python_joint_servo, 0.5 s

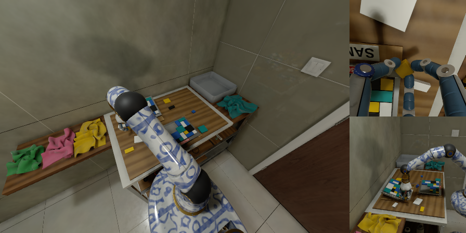R joints -23 44 -12 79 10 59 -57, 583 145 72, -2 0 -100, 41 91 -1, 22, tips 0 -22 147, 12 7 144, -16 12 147. Torso joints 527. Base. Head -30 48. Camera 9 112 710, 58 -34 -74, -50 -87 0
arm.servo_j([-0.404, 0.765, -0.215, 1.387, 0.176, 1.033, -1.000])
arm.gripper.move(0.022)
arm.move_thumb(0.000, -0.022, 0.147)
arm.move_index(0.012, 0.007, 0.144)
arm.move_middle(-0.016, 0.012, 0.147)
torso.move(0.527)
base.move(0.000, 0.000, 0.000)
head.move(-0.524, 0.832)

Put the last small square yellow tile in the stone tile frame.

arm.servo_j([-0.288, 0.628, -0.291, 1.653, 0.194, 1.020, -0.976])
arm.gripper.move(0.007)
arm.move_thumb(0.000, -0.015, 0.145)
arm.move_middle(-0.011, 0.004, 0.144)
head.move(-0.521, 0.832)
